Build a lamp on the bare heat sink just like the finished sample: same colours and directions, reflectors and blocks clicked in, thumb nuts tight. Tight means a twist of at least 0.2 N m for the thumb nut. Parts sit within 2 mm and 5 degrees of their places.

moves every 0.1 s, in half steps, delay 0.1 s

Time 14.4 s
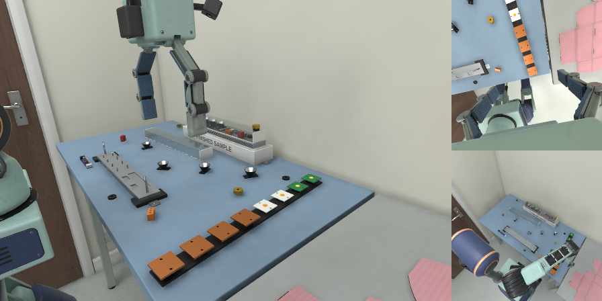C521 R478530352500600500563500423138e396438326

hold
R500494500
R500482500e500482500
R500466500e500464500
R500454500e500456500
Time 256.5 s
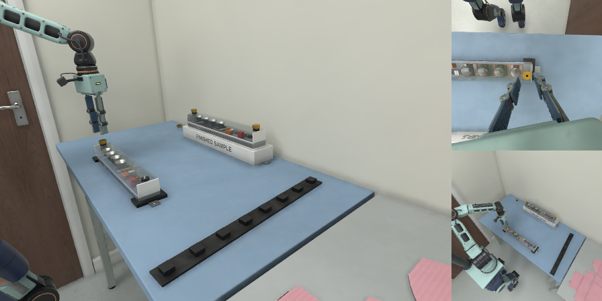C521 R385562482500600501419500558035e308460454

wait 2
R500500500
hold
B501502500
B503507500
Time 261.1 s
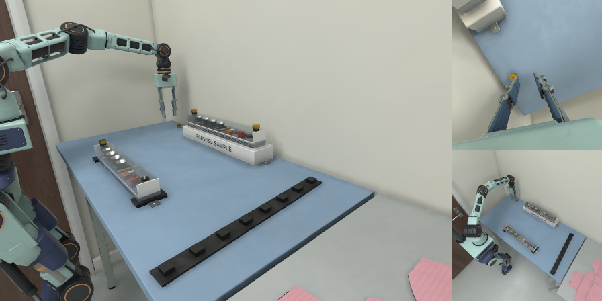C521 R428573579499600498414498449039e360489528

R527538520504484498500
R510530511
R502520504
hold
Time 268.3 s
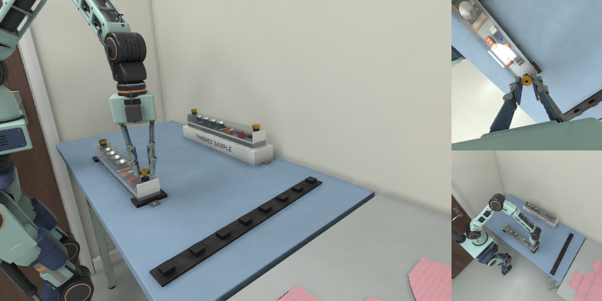C521 R446571406500600501598500522024e391446448

hold
hold
R500502500500526500500
R500502500499556502500
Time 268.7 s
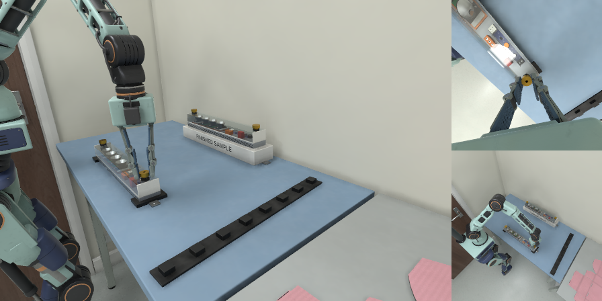C521 R446572406500600501598499522024e391446447

R500502500501582503500e514516530
R500502500502602501500
R500502500499610502500
R500502500499612502500e517524540
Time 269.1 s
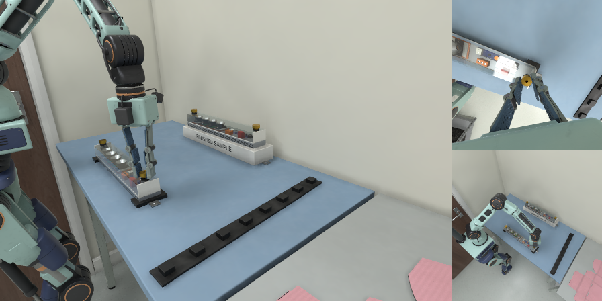C521 R446572406500600502594500465024e393448452

R500502500500614500500
R500502500500610500500
R501502498501612503500e516532534
R501502498502612501500
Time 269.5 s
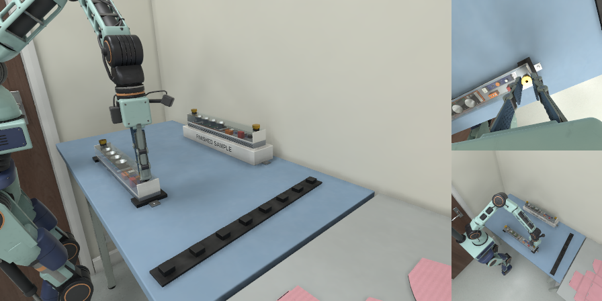C521 R446572406501600501535500406024e396453460

R501502498500610500500e512530532
R501502498500610500500
R500502500500612500500
R498500499500612500500e512532529
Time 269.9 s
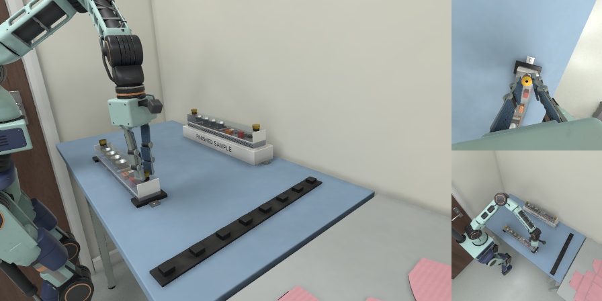C521 R446572406501600501453501412024e399459467

R498500499500614500500
R498500499500612500500
R498500499500614500500e512534522
R500500500500612500500
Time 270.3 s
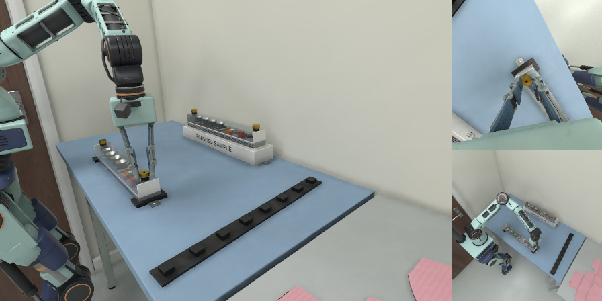C521 R446572406501600500402501478024e401466473

R500500500500612500500
R500500500500612500500e508530517
R500500500500612500500
R500500500500612500500e507530514
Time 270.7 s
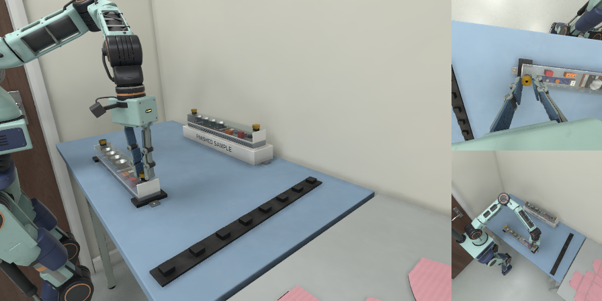C521 R446572406501600500419500559024e403473477

R500500500500612500500
R499500502500612500500
R500500500500612500500e506528509
R500500500502608501500
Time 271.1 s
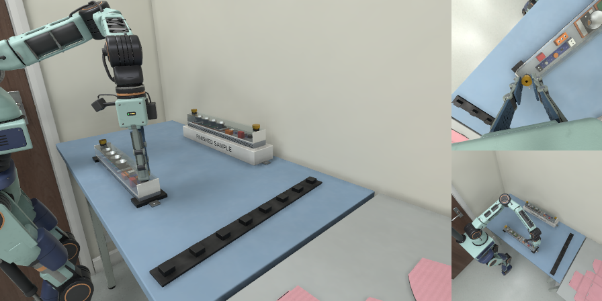C521 R446573406501600500491500600024e404478480

R500500500500592500500
R500500500502570501500e504516505
R500500500502538501500
hold
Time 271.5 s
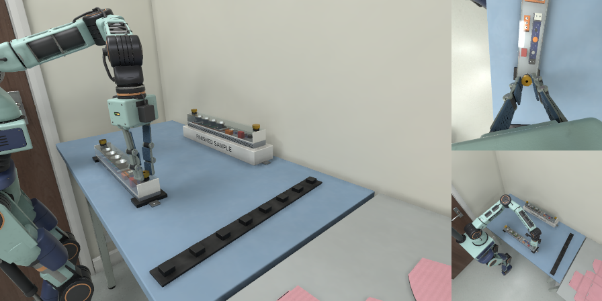C521 R446573406500600500556500583024e405483481

hold
R500500500500500500510
R500500500500500500509
hold
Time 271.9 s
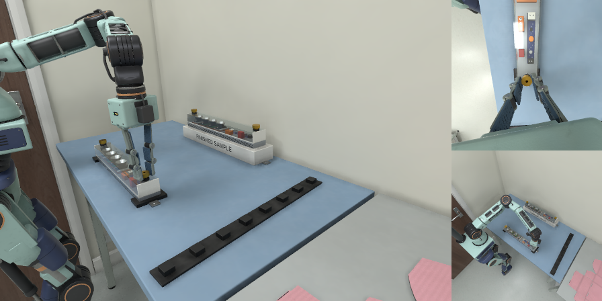C521 R446573406500600500560500580027e405483481

hold
R500500500500496500500
R500500500500474500500
R499500502500448500500
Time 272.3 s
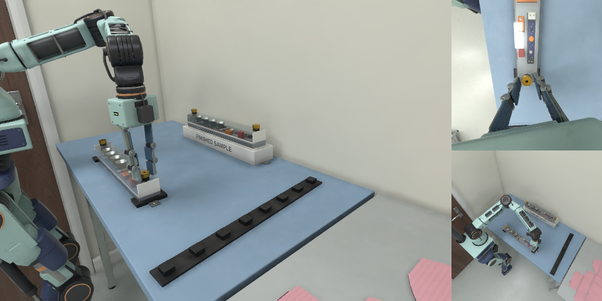C521 R446573406500600500559500581033e405483481

R500498500500420500500e496484495
R498498499500398500500
R498500499500390500500e496478492
R500500500501388498500
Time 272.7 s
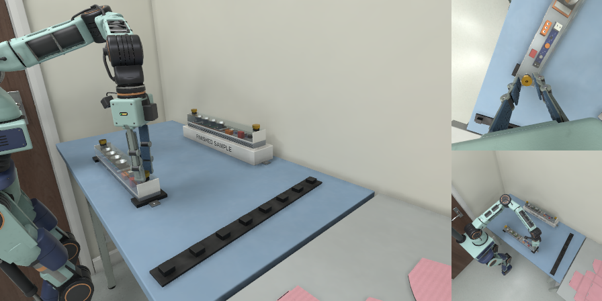C521 R446572406500600500506500600033e405479480

R501500498500388500500e495476489
R501500498500390500500
R500500500500390500500e494474487
R500500500500388500500
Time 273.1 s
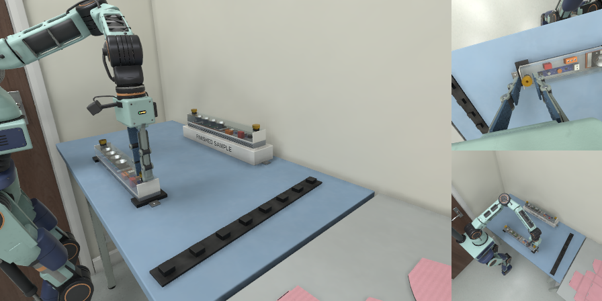C521 R446573406500600500429500570033e403474477

R500500500500388500500e492472483
R501500498500386500500
R500500500500388500500e492474480
R502498501501388498500
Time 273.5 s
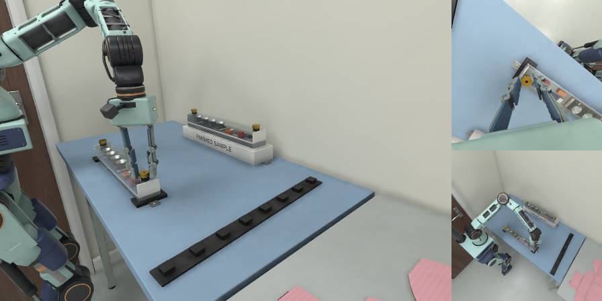C521 R446573406500600500402500482033e401466472

R502498501500388500500e490472479
R500500500500388500500
R500502500500388500500e490472475
R500498500500390500500
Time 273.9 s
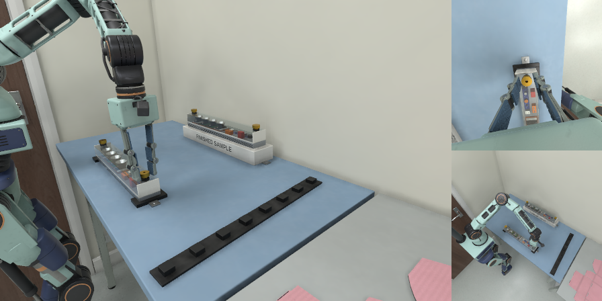C521 R446573406500600501440501420033e399461468

R502498501500388500500e489474473
R500500500500390500500
R500500500500388500500
R500500500500388500500e488476471
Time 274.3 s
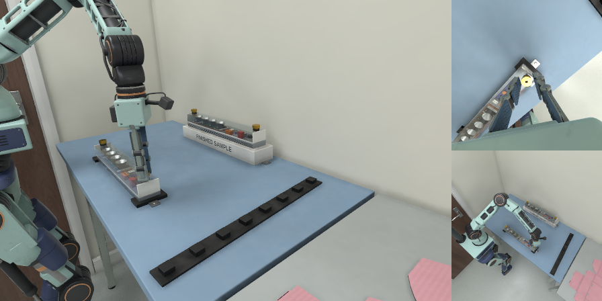C521 R446573406500600501520501402033e397455462

R499500502500388500500
R499500502500390500500
R500500500501390498500e485480468
R500500500501390498500
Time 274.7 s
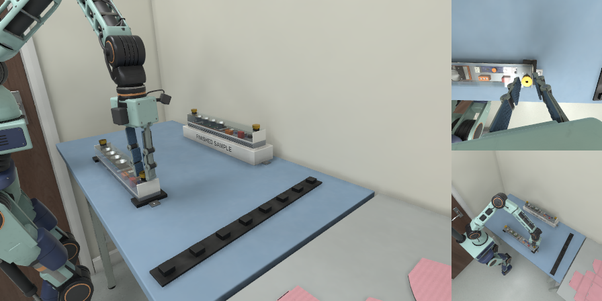C521 R446573406500600501587501450033e394450454

R499500502500408500500
R500498500500434500482
R500498500500464500500
R500500500
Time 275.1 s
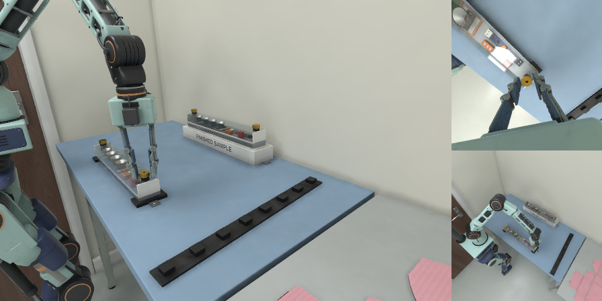C521 R446572406500600501599500517031e392447448

hold
hold
hold
R500500500500504500500
